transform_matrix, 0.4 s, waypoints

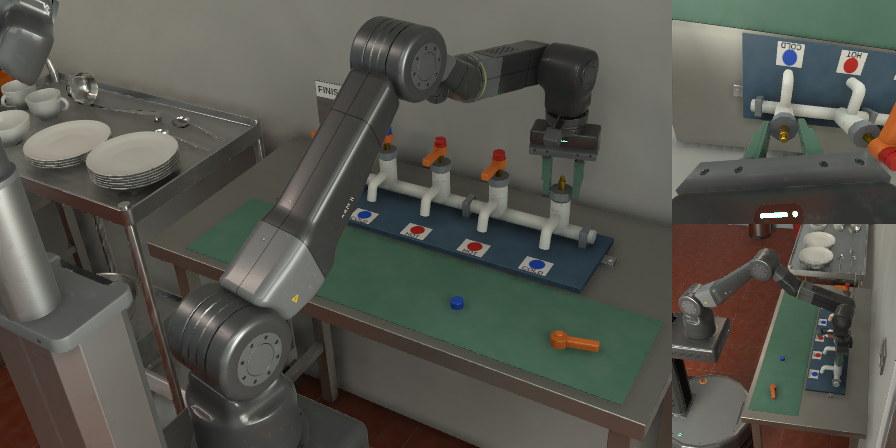R 733 -181 113, 0 0 -100, -20 98 0, 39. Base. Camera -482 -611 894, 66 51 -55, 56 -82 -9
matrix: -0.979 -0.202 0.001 0.733 -0.202 0.979 0.003 -0.181 -0.002 0.003 -1.000 0.113; gripper: 0.039
base: 0.000 0.000 0.000

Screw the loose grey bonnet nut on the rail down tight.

matrix: -0.999 -0.041 -0.005 0.732 -0.041 0.999 0.005 -0.180 0.004 0.005 -1.000 0.113; gripper: 0.052
